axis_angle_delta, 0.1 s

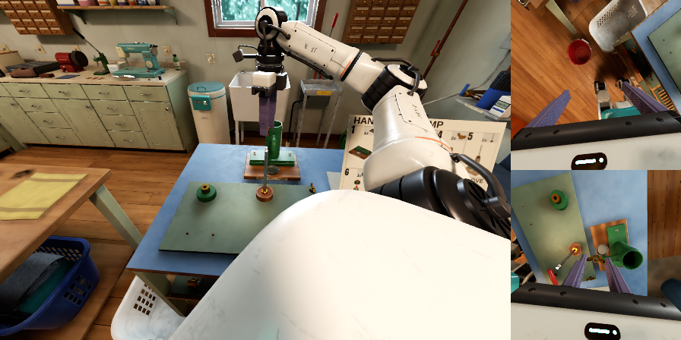R 395 -527 220, -1 1 -100, 20 -98 -1, 44. L 338 158 289, 0 0 -100, 0 -100 0, 128. Base. Head -55 40. Camera 119 -69 495, 44 -62 -64, -82 -58 0

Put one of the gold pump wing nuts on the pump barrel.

right position: 3.5 -1.7 0.0; rotation: -0.04 -0.03 -1.00 18.5; gripper: 3.5
left position: 0.0 0.0 0.0; rotation: -0.47 0.84 0.28 0.1
base: 0.0 0.0 0.0
